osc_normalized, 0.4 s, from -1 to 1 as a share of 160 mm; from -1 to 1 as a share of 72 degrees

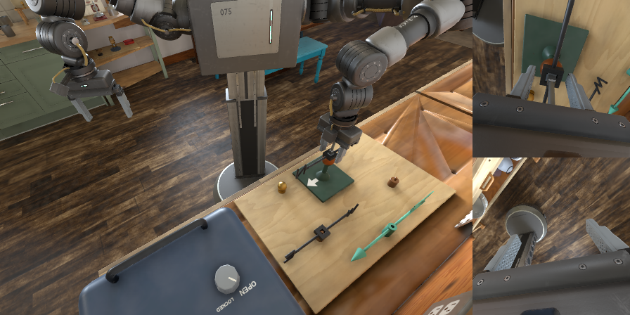R 379 -430 302, 0 0 -100, 0 -100 0, 110. L 461 224 142, 0 0 -100, 88 48 0, 52. Camera 936 -57 679, -67 -2 -74, 5 100 -7

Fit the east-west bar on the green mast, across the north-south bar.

[0.001, 0.001, 0.000, 0.000, 0.000, 0.000, -1.00, 0.014, -0.010, 0.095, 0.000, 0.000, 0.000, 0.06]
